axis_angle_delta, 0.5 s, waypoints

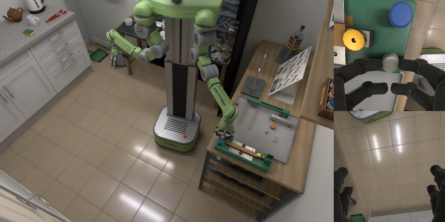R 22 -514 143, 0 0 -100, 95 -31 0, 126, tips 18 -74 147, 18 74 147, -18 74 147, -18 -74 147. L 417 460 56, 0 0 -100, -5 -100 0, 20, tips 19 19 130, 18 -17 129, -18 -9 125, -18 10 125. Base. Camera 1272 403 1341, -57 -23 -79, -33 94 -4

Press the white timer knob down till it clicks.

right position: 0.0 0.0 0.0; ring: 0.0 0.0 0.0
left position: 0.0 0.0 0.0; gripper: 0.4; thumb: -0.1 -2.2 -1.3; index: 0.0 2.9 -1.9; middle: 0.0 1.8 -0.9; ring: 0.0 -1.9 -0.9
base: 0.0 0.0 0.0
